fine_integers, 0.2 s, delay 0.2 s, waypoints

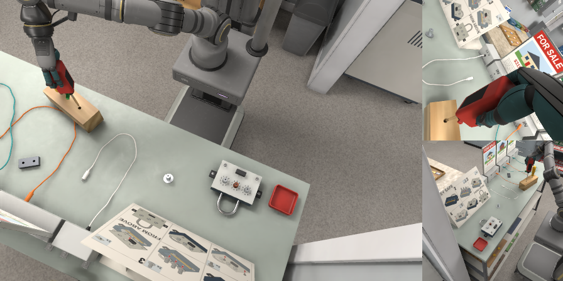R 470 -290 253, 0 0 -100, 90 44 0, 37, tips 10 16 107, 18 65 108, 3 66 108. Base. Camera 779 216 990, -39 -7 -92, -39 92 9
46991,-29020,25280,-16643,-26644,23,3654,953,1613,10684,1847,6477,10803,269,6577,10763,0,0,0

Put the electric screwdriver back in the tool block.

47045,-28890,22718,-16632,-26658,35,2228,1265,4125,10236,1755,4969,10599,306,5486,10547,-1,-21,-1
